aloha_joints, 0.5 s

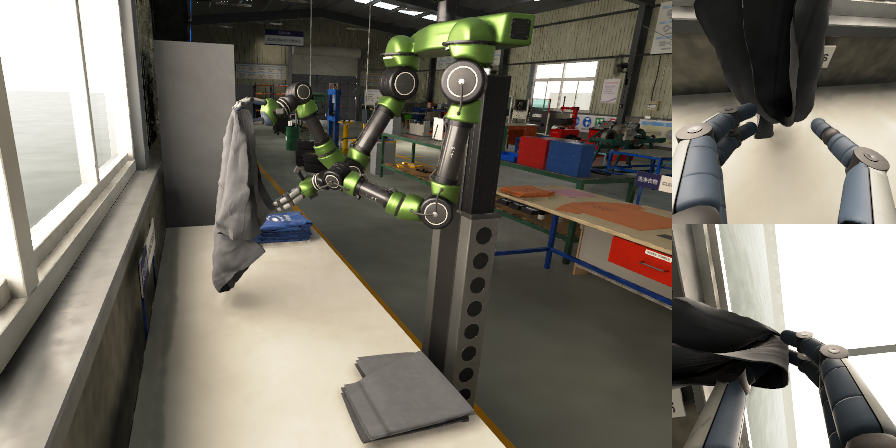R joints 0 23 129 15 -100 -9, 675 -151 680, 95 32 5, -5 -2 100, 0, tips 0 -5 145, 12 5 148, -12 4 147. L joints -39 0 109 23 -45 86, 549 -125 372, 85 -19 -50, -21 -98 0, 60, tips 0 39 146, 12 -38 147, -12 -38 147. Torso joints 841. Base. Camera 813 1371 746, -29 -91 -28, -96 29 3
[-0.677, 0.000, 1.902, 0.409, -0.779, 1.507, 0.47, 0.000, 0.039, 0.146, 0.012, -0.038, 0.147, -0.012, -0.038, 0.147, 0.004, 0.410, 2.252, 0.263, -1.753, -0.155, 0.00, 0.000, -0.005, 0.145, 0.012, 0.005, 0.148, -0.012, 0.004, 0.147, 0.841, 0.000, 0.000, 0.000]

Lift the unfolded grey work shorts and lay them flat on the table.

[-0.657, 0.083, 1.794, 0.387, -0.813, 1.576, 0.48, 0.000, 0.039, 0.146, 0.012, -0.038, 0.147, -0.012, -0.038, 0.147, 0.004, 0.410, 2.254, 0.263, -1.753, -0.154, 0.00, 0.000, 0.028, 0.123, 0.012, -0.022, 0.131, -0.012, -0.022, 0.132, 0.841, 0.000, 0.000, 0.000]
